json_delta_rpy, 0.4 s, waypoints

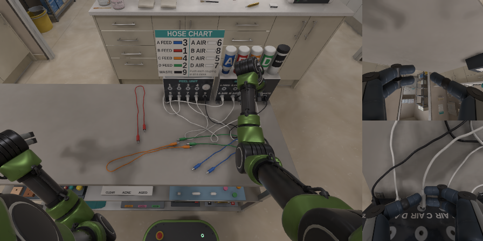R 684 -325 909, 7 1 -100, -9 100 0, 5, tips 0 -10 126, 12 11 129, -12 12 130. L 411 581 1010, 61 32 -72, -41 91 5, 26, tips 0 22 130, 12 -21 130, -12 -21 131. Base. Head 0 54. Camera 107 0 1566, 58 0 -82, 0 -100 0

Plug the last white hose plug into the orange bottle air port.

{"right": {"position": {"x": 13.5, "y": -0.9, "z": -26.6}, "rotation": {"roll": -0.1, "pitch": 0.0, "yaw": -0.3}, "grip": 0.00, "thumb": {"thumb_x": 0.0, "thumb_y": 15.6, "thumb_z": -11.2}, "index": {"index_x": 0.0, "index_y": -14.1, "index_z": -7.8}, "middle": {"middle_x": 0.0, "middle_y": -14.7, "middle_z": -8.7}}, "left": {"position": {"x": 0.1, "y": -0.1, "z": 0.0}, "thumb": {"thumb_x": 0.0, "thumb_y": -0.1, "thumb_z": 0.1}, "index": {"index_x": 0.0, "index_y": -0.2, "index_z": 0.3}, "middle": {"middle_x": 0.0, "middle_y": -0.3, "middle_z": 0.1}}, "base": {"forward": 0.0, "left": -0.1, "turn_left": 0.0}, "head": {"pan": 0.2, "tilt": 0.0}}
